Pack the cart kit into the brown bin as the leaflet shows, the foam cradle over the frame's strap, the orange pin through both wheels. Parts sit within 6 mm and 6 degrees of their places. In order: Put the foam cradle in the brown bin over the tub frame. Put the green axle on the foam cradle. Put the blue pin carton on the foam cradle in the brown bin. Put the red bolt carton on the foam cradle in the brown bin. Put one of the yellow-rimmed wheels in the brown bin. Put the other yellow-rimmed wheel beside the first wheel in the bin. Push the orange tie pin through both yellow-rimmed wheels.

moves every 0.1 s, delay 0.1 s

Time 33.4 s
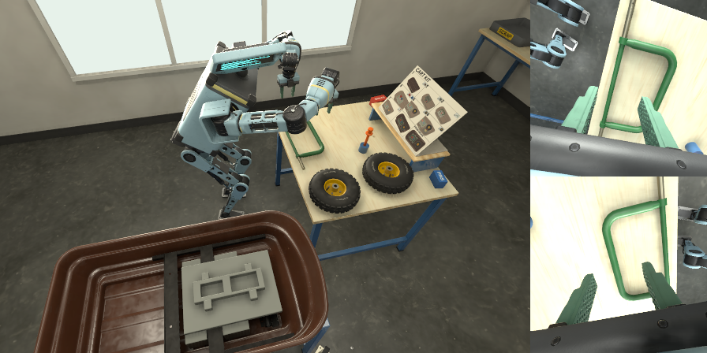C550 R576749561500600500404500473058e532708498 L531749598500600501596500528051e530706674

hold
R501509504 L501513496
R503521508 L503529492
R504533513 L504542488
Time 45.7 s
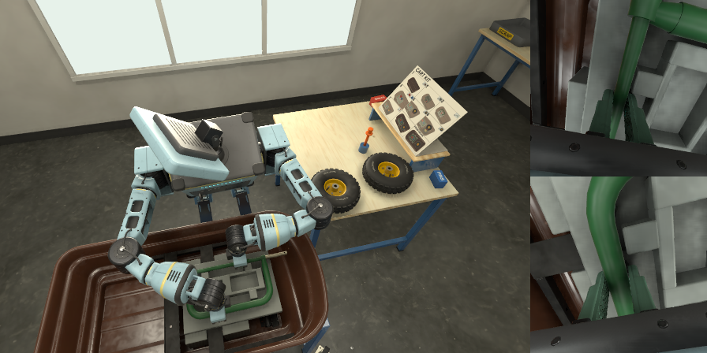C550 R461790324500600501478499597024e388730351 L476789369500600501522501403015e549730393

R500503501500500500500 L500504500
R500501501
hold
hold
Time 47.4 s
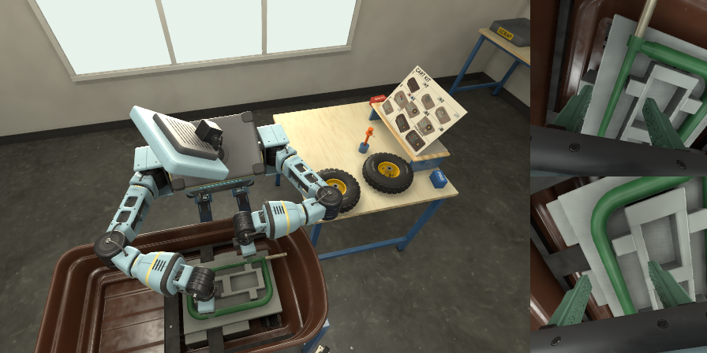C550 R451770327500600500493500600086e375719353 L487769373499600500538501408072e561718401

R460487514501518501500 L540489516500481500500
R460488514500517501500 L540489516501482500500
R460489515500517501500e461493514 L540489516501482499500
R460488515501517500500e461493517 L540488516501482499500e528492537
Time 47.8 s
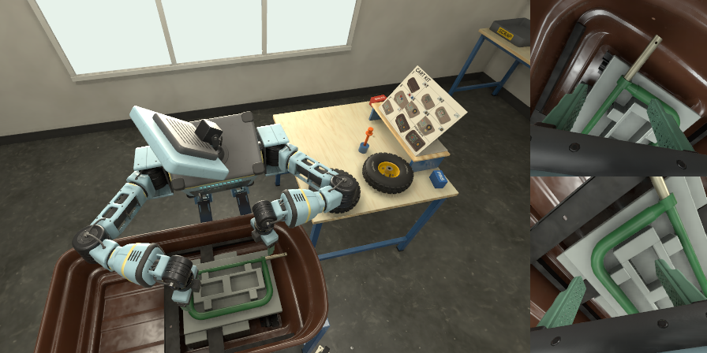C550 R433765333500600500519500598088e358717358 L504764380499600501562501422076e575717415

R460488515501518500500 L539488516500482500500
R460488514501518501500 L540488516500482500500
R460488514501517501500 L540489517501482500500
R460487514500517501500 L540489516500482499500
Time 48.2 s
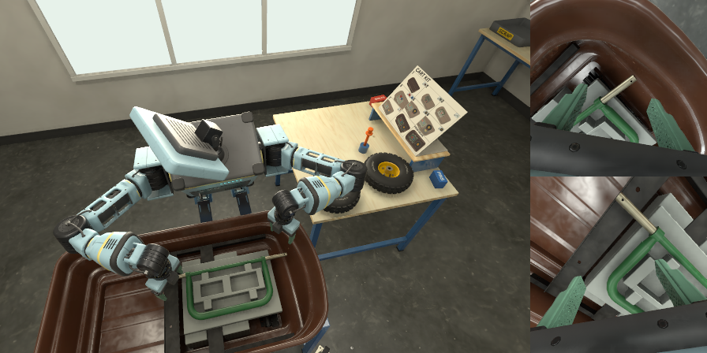C550 R416759339499600501544500590088e342716367 L521759388499600500581501442076e586715432

R460488515500517501500 L539489516500482499500
R460488515500517500500 L540488516500482500500
R461488514501517500500 L540488516501482500500
R461488514501517501500e474500529 L540489516501482500500
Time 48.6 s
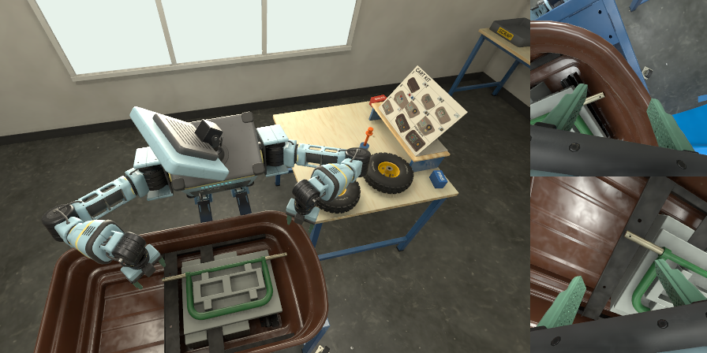C550 R398754346500600500566500575088e328716379 L539754395499600500594501466076e592717450

R460488514501518501500e474500532 L540489516500482499500
R462489514500517500500 L538489516500483499500
R464490513500515500500 L536490515500483500500
R470491511501512501500 L530491512500486500500
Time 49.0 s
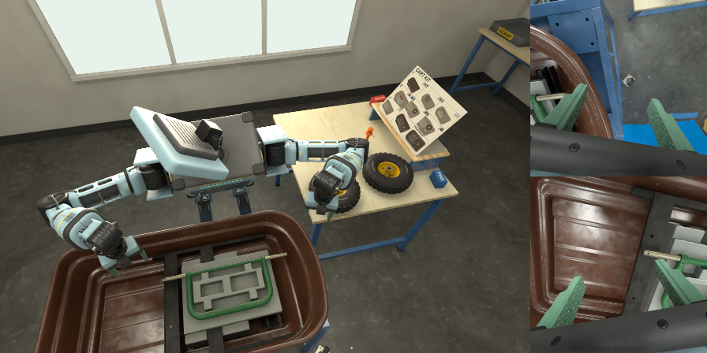C550 R381749351500600500583500556088e318718392 L556749402499600500600501492076e594719466

R480494507501509501500 L522494508501491499500
R489497504500505500500 L513497504501495499500
R495499501500502500500 L505499501500497500500
hold
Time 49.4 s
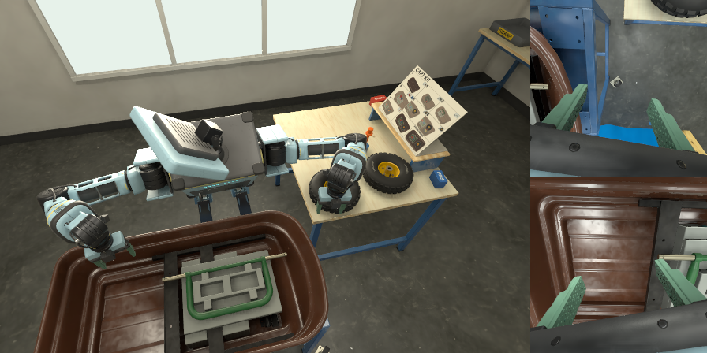C550 R373747354500600501589500546088e315719397 L564747405500600501600500505076e594720470

hold
hold
B499500500
B496500499
B492500497
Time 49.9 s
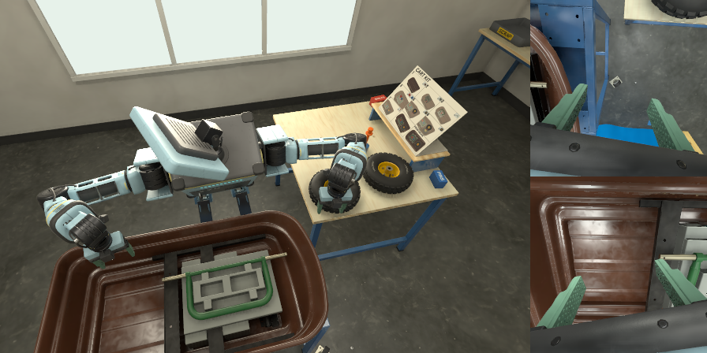C550 R373747354500600501589500546088e315719397 L564747405499600500600501506076e594720471

B487499496
B483499495
B479499494
B474499492
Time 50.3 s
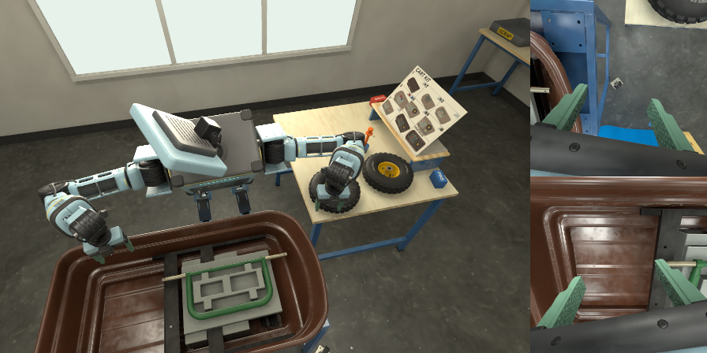C550 R370747361500600501590500544088e312719406 L561747410499600501600501505076e592720475

B470499491
B466499490
B463498489
B460498487
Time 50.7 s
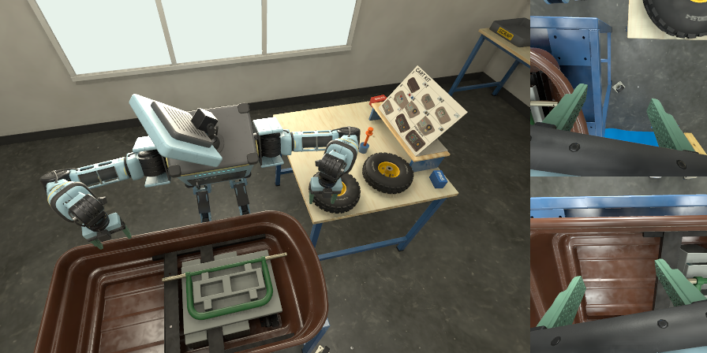C550 R363747376500600501591500542088e305719424 L555747420499600501600501502076e588720484

B456498486
B452499486
B448498485
B445498483
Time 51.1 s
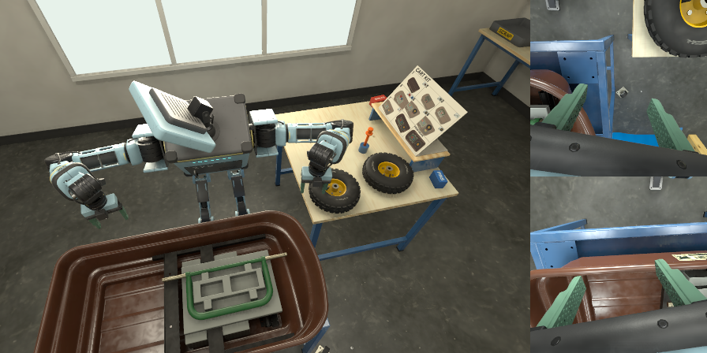C550 R353747399500600501592500538088e298719450 L548747434499600501600501497076e582720498

B442498482
B439498482
B438498481
B435498480
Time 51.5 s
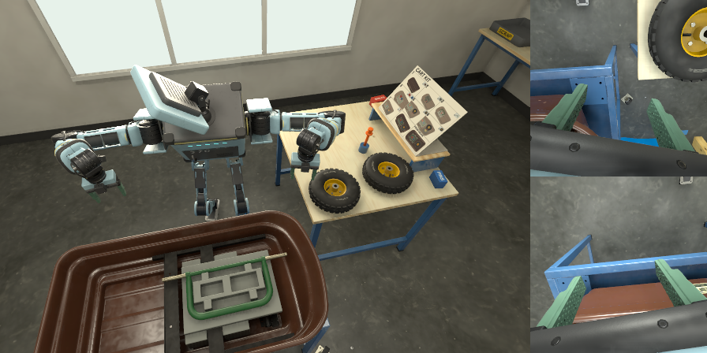C550 R344747424500600501594500534088e291719474 L539747450500600501600501493076e578720511

B433498480
B431498479
B429498478
B428498478
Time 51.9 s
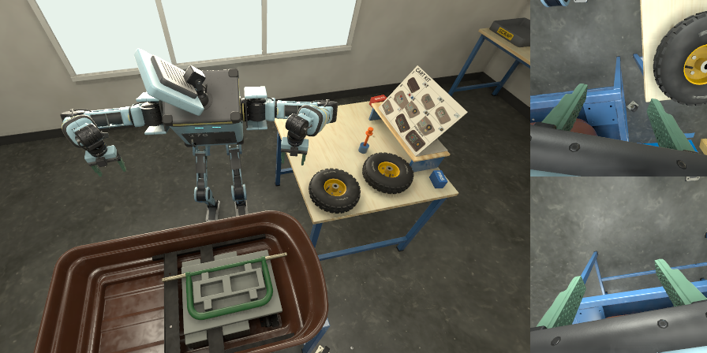C550 R332747463500600501596500527088e282719522 L529747475500600501599501486076e571720536

B427498478
B426498478
B425498477
B425498477
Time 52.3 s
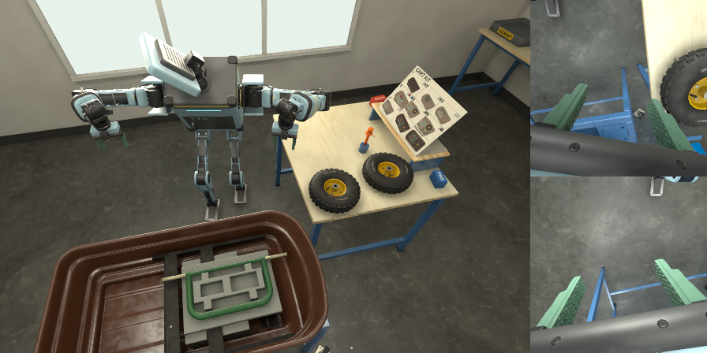C550 R323747502500600501598500520088e278719564 L520747501500600501598501479076e566720558

B425497477
B425497477
B426498477
B426498478
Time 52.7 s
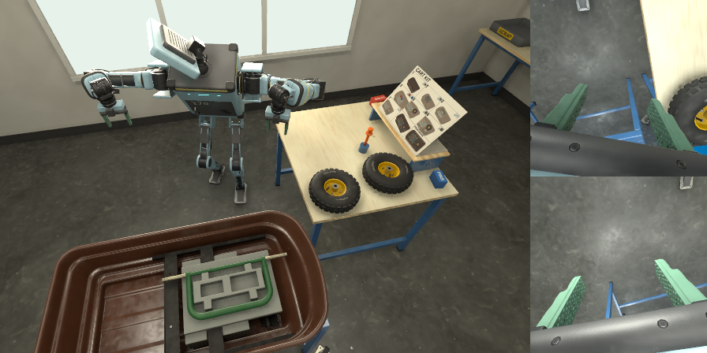C550 R316747542500600501599500513088e276719607 L513747527500600501596500472076e563720581

B426498478
B427498478
B429498478
B431498479
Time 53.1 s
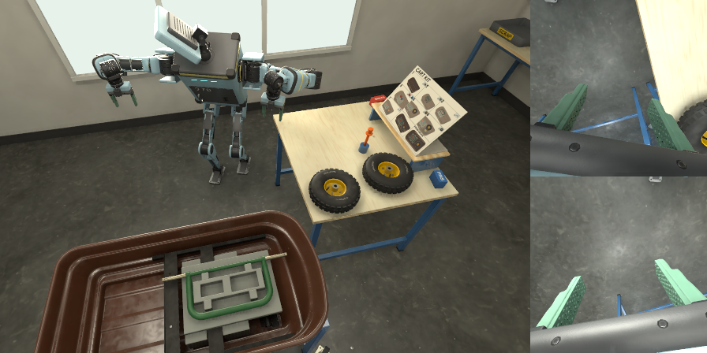C550 R313746582500600501600500507088e277719649 L508747554500600501594500466076e562720604

B433498480
B434498480
B436498480
B439498481
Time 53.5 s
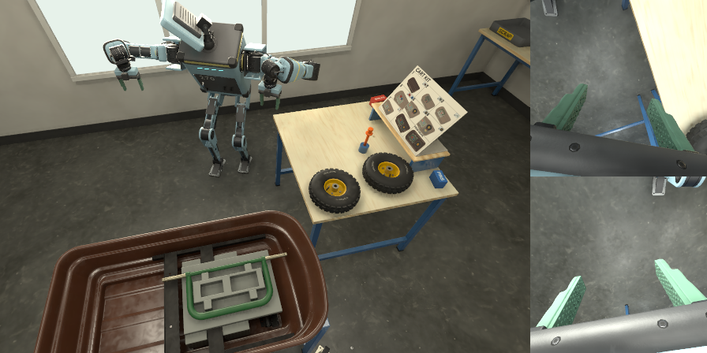C550 R312747618500600501600500500088e280719687 L505747578500600501592500460076e562720624

B442498482
B445498484
B447498484
L500500500 B451498485
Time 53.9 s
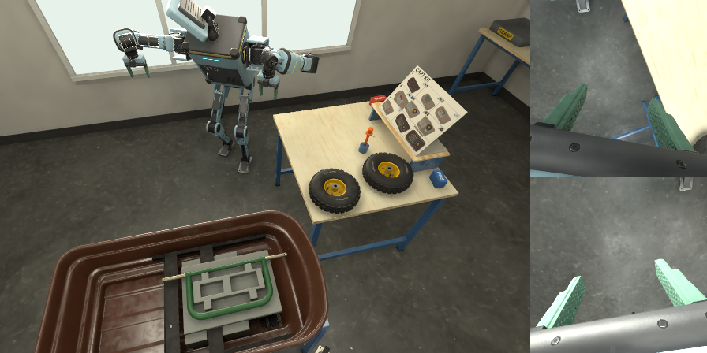C550 R313747649500600501600500495088e285719718 L504747598500600501589501455076e563720641

B455498486
B458498488
B462498489
B466499489
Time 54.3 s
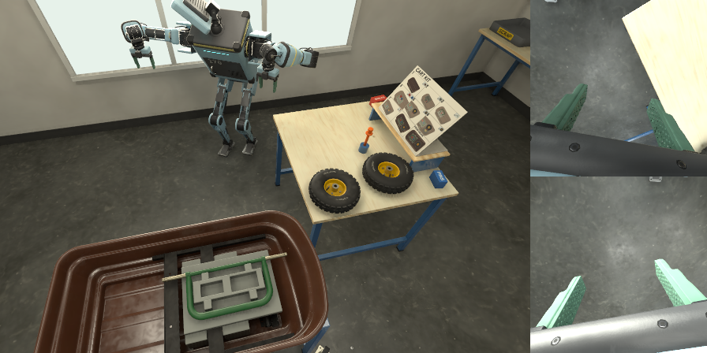C550 R315747673500600501600500491088e289719742 L504747614500600501588500452076e564720654

B469499490
B473499492
R500500500 B478499494
B482499495
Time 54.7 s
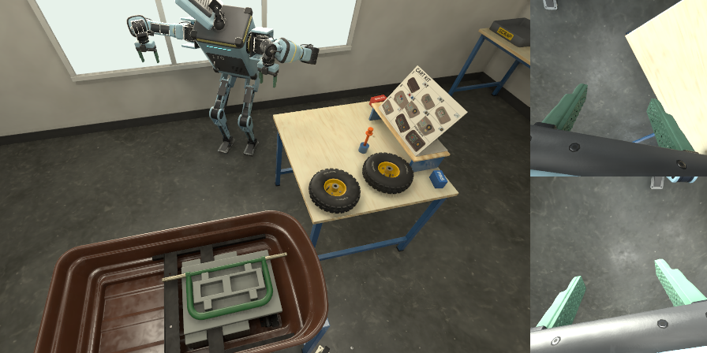C550 R317746689500600501599500488088e293719758 L504747625500600501586500449076e565720663

B486499496
B491499497
B495500498
hold
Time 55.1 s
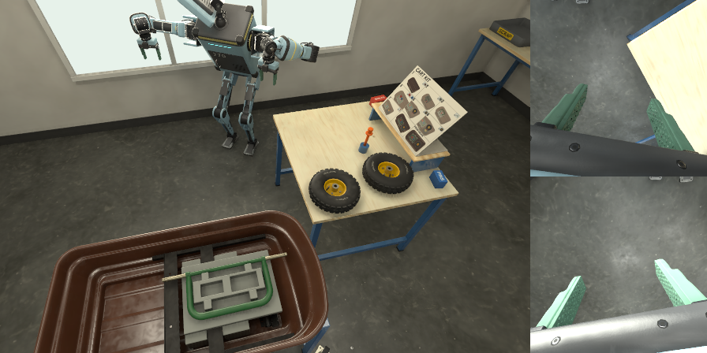C550 R318746695500600501599500487088e294719764 L504747630500600501586500448076e566720666

hold
hold
hold
hold
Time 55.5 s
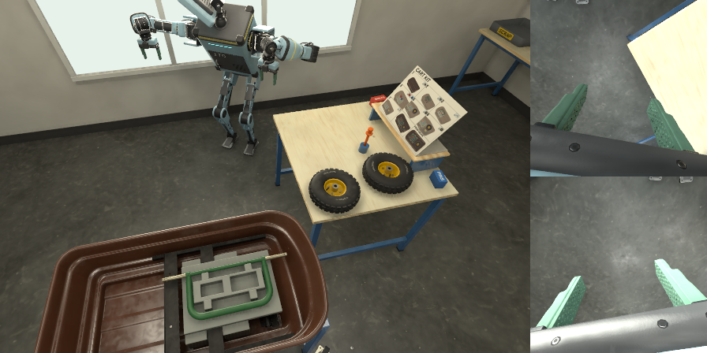C550 R318747695500600501599500487088e294719763 L504747630500600501586501448076e566720666

hold
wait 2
B499502500
B497504499
B496505499
